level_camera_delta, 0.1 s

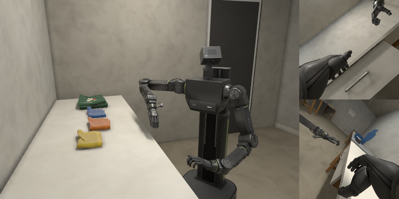R 33 503 1300, 3 98 -21, 15 -21 -97, 53, tips 13 7 105, 18 72 105, 3 73 105, -10 73 102, -24 75 92. L 207 642 1014, -88 47 -11, 46 88 6, 0, tips 54 -80 67, 20 -68 88, 4 -71 93, -11 -66 89, -27 -58 76. Base. Camera 1372, 0 24 97, 100 2 0

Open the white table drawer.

R500500500500500500501t500500500i500500500m500500500r500500500l500500500 L461514490500505500500i500500501m500500500r500500500l500500500 B500500500
